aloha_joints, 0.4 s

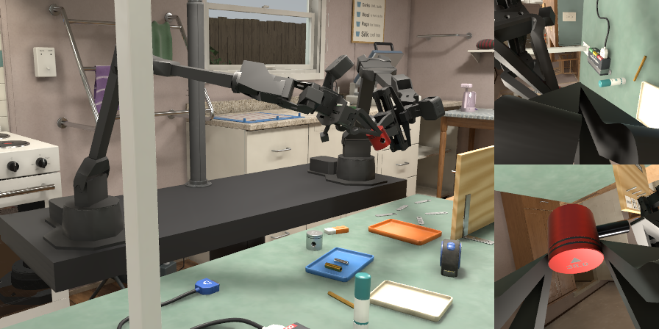R joints 37 18 82 55 25 -64, 514 -42 292, 48 79 -39, -86 50 -4, 37. L joints 36 25 79 81 41 -18, 481 3 275, 19 -94 -28, 20 32 -93, 0. Camera 1182 -918 429, -76 62 -19, 63 78 0
[0.624, 0.437, 1.384, 1.420, 0.723, -0.315, 0.00, 0.643, 0.321, 1.429, 0.964, 0.430, -1.122, 0.56]

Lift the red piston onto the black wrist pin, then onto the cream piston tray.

[0.621, 0.474, 1.323, 1.408, 0.725, -0.299, 0.00, 0.643, 0.321, 1.429, 0.964, 0.430, -1.122, 0.41]
